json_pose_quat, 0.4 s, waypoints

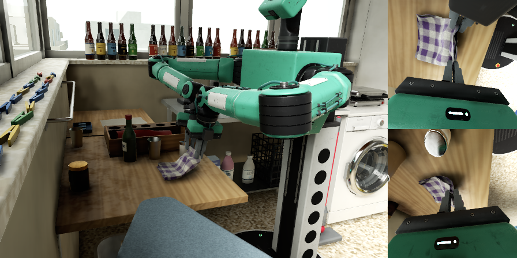R 421 -39 75, 20 32 -93, -97 23 -13, 9. L 423 50 76, 10 -16 -98, -99 6 -11, 3. Camera 828 925 450, -38 -88 -28, -92 39 3
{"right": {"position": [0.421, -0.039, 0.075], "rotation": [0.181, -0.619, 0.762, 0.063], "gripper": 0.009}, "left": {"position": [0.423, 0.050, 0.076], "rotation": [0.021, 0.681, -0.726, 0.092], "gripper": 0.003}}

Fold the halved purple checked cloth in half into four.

{"right": {"position": [0.431, -0.039, 0.098], "rotation": [0.184, -0.619, 0.761, 0.060], "gripper": 0.001}, "left": {"position": [0.432, 0.049, 0.103], "rotation": [0.013, 0.680, -0.727, 0.096], "gripper": 0.000}}
